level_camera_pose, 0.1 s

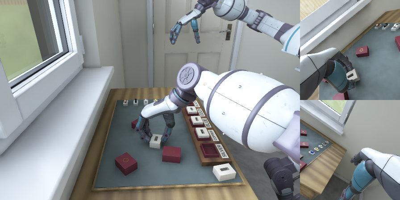R 200 187 1142, 0 100 0, -100 0 -5, 119, tips 21 -14 152, 30 130 154, 6 130 155. L 16 409 548, 0 100 0, 98 0 -21, 32, tips 21 -32 153, 34 -83 155, 9 -85 154. Base. Camera 452, -1 44 90, 100 1 0
R550547536500600500400500495119t500500500i500500500m500500500 L504602387500600500598500479032t500500500i500500500m500500500 B500500500

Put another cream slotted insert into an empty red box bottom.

L505598386500600500598500480017t501485497i499509498m500508498
